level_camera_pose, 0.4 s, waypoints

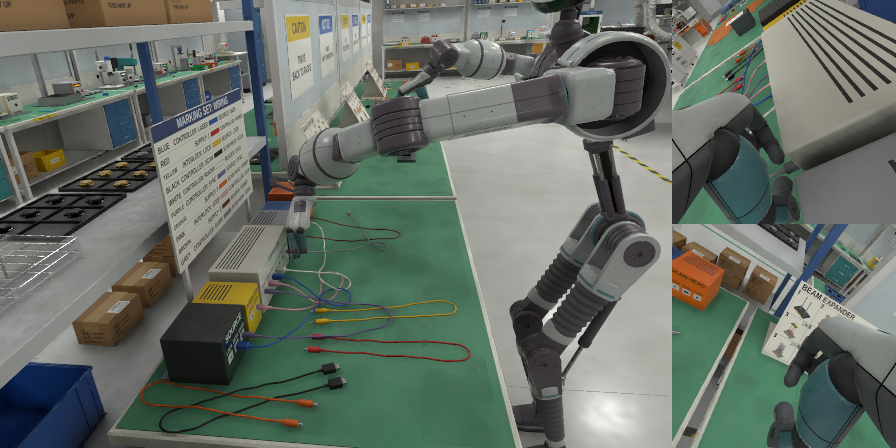R 272 365 1838, 0 100 0, -95 0 30, 10, tips 25 36 133, 26 80 135, 9 54 93. L -140 634 1236, 0 100 0, 2 0 100, 8, tips 24 -38 133, 26 -78 135, 9 -55 92. Base. Camera 675, -2 40 92, 100 5 0
R568591709500600500405500530010t500500500i500500500m500500500 L465658559500600500502500600008t500500500i500500500m500500500 B500500500

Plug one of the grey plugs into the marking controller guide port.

Rt500500501m499501500 L465658559500600500502500600002t500497500i501505500m500501500
